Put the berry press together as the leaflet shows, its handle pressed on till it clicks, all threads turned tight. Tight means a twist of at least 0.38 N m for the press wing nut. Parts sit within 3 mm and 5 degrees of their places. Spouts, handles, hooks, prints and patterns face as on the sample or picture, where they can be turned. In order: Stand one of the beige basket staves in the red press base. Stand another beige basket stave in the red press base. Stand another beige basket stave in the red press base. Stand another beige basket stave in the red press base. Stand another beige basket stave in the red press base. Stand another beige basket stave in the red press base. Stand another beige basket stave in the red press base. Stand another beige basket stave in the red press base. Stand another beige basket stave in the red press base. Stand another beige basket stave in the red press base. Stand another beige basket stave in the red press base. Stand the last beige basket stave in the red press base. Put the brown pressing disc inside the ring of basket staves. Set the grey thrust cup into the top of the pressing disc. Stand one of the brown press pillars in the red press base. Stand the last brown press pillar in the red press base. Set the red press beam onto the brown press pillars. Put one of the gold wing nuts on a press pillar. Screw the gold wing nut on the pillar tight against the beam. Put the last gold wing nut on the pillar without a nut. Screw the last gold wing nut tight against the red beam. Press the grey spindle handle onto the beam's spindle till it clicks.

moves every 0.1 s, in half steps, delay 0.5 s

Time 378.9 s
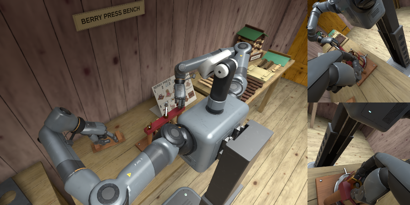C540 R544689467501600499490499401019t517527624i525562625m506563624r486543556e624612490 L443660373500600500411500454000t535423594i530390621m506459565r487463559e472621298

Rt500495500i501508500m500506500r500499504
Rt501498500i501506500r500498506
Rt501501500r500498507
Rr500499505
R502492500r500500504
R502480500
R500472498
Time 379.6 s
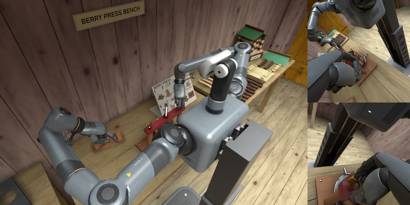C540 R543689467501600499490499401031t516521624i525569625m506569625r487542559e624612490 L443660373500600500411500454000t535423594i530390621m506459565r487463559e472621298

R500468498r500500501
R500466500
R500468500
R500478500
R500490500
